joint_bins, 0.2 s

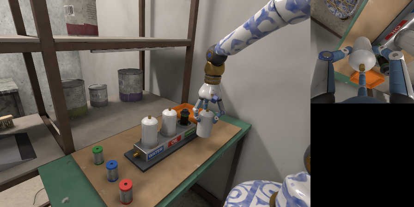R joints 41 12 21 114 -5 55 -23, 420 -147 148, 0 0 -100, 100 10 0, 52, tips 0 -35 146, 30 17 146, -29 17 146. Torso joints 472. Base. Camera 151 445 460, 64 -67 -38, -72 -70 3

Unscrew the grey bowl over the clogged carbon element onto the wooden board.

129 133 128 140 125 111 193 67 128 128 128 128 128 128 128 128 128 129 128 128 128
